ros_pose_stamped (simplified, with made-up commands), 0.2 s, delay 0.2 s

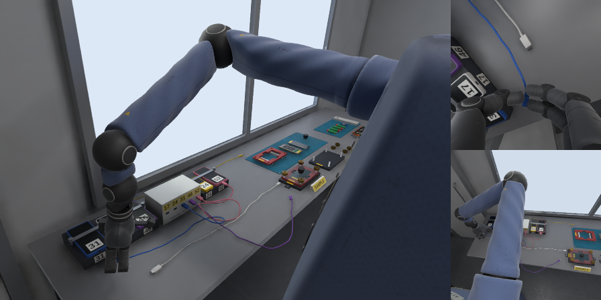R 628 186 74, 18 3 -98, -78 61 -13, 2, tips 0 -14 159, 15 8 159, -15 13 161. Base. Camera 39 439 707, 59 -68 -44, -74 -67 4
pose: {position: {x: 0.6276, y: 0.1861, z: 0.0741}, orientation: {x: -0.441, y: 0.892, z: -0.027, w: 0.090}}
gripper: {position: 0.0025}
thumb: {thumb_x: 0.0000, thumb_y: -0.0142, thumb_z: 0.1587}
index: {index_x: 0.0152, index_y: 0.0082, index_z: 0.1593}
middle: {middle_x: -0.0152, middle_y: 0.0133, middle_z: 0.1608}
base: {forward: 0.0000, left: 0.0000, turn_left: 0.000}

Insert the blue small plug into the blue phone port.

pose: {position: {x: 0.6196, y: 0.2124, z: 0.0741}, orientation: {x: -0.311, y: 0.944, z: -0.042, w: 0.098}}
gripper: {position: 0.0000}
thumb: {thumb_x: 0.0000, thumb_y: -0.0083, thumb_z: 0.1555}
index: {index_x: 0.0152, index_y: 0.0048, index_z: 0.1574}
middle: {middle_x: -0.0152, middle_y: 0.0076, middle_z: 0.1581}
base: {forward: 0.0001, left: 0.0000, turn_left: 0.000}
